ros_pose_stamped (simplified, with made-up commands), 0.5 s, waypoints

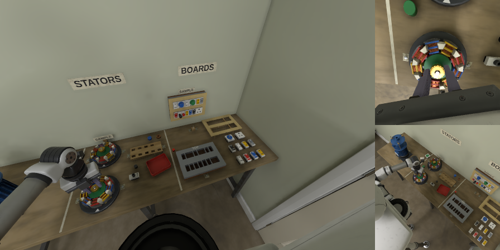R 591 278 71, 0 1 -100, 36 -93 -1, 30. Base. Camera 249 -26 644, 69 -23 -68, -32 -95 0
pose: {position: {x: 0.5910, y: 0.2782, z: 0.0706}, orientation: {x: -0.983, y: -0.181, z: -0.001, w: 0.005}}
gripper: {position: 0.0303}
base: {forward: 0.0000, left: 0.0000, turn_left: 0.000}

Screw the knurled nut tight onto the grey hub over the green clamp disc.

pose: {position: {x: 0.5909, y: 0.2783, z: 0.0704}, orientation: {x: -0.969, y: 0.245, z: 0.001, w: 0.005}}
gripper: {position: 0.0000}
base: {forward: 0.0003, left: -0.0005, turn_left: 0.000}
